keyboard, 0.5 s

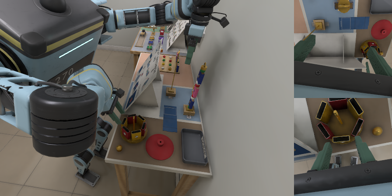R -92 512 427, 43 90 -5, -12 0 -99, 50. L 195 279 574, 0 100 0, -37 0 -93, 110. Base. Camera 614, 4 68 73, 100 -5 0

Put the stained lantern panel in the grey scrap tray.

R> d2 f23 w5 e6
